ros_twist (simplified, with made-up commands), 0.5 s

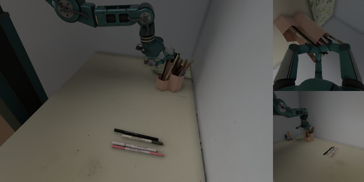R 682 169 159, 64 46 -61, 49 36 79, 2, tips 0 -5 134, 10 6 137, -10 6 137. Camera 653 -484 479, -13 76 -64, 98 21 5

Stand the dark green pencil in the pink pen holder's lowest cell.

twist: {linear: {x: 0.001, y: 0.001, z: -0.012}, angular: {x: 0.00, y: 0.00, z: 0.00}}
gripper: {position: 0.001}
thumb: {thumb_x: 0.000, thumb_y: -0.004, thumb_z: 0.000}
index: {index_x: 0.020, index_y: 0.011, index_z: 0.014}
middle: {middle_x: -0.020, middle_y: 0.011, middle_z: 0.014}
